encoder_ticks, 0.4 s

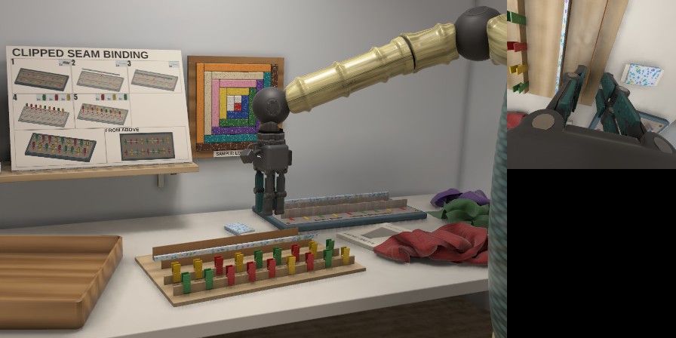R joints 106 13 63 87 107 69 -21, 782 86 878, 1 -1 -100, 100 -4 1, 28. Torso joints 602. Base. Camera -306 699 1200, 87 -46 -19, -46 -89 2
3253,2201,2764,3038,3267,2831,1807,28,602,0,0,2048

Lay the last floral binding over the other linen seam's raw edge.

3248,2120,2778,3051,3266,2817,1887,28,602,0,0,2048
